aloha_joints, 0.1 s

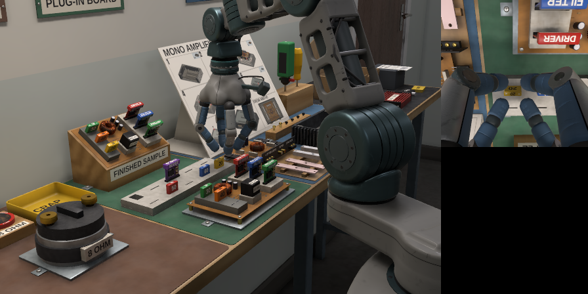R joints 30 -1 20 93 -1 67 -67, 557 -275 78, 0 1 -100, 77 63 1, 29, tips 0 -24 157, 24 0 157, 0 24 157, -24 0 157. Torso joints 526. Base. Camera 12 727 450, 46 -83 -32, -88 -48 -2
[0.524, -0.015, 0.357, 1.620, -0.024, 1.169, -1.174, 0.18, 0.000, -0.024, 0.157, 0.024, 0.000, 0.157, 0.000, 0.024, 0.157, -0.024, 0.000, 0.157, 0.526, 0.000, 0.000, 0.000]

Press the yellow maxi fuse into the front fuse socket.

[0.522, -0.018, 0.386, 1.633, -0.012, 1.120, -1.181, 0.18, 0.000, -0.024, 0.158, 0.024, 0.000, 0.158, 0.000, 0.024, 0.157, -0.024, 0.000, 0.157, 0.526, 0.000, 0.000, 0.000]
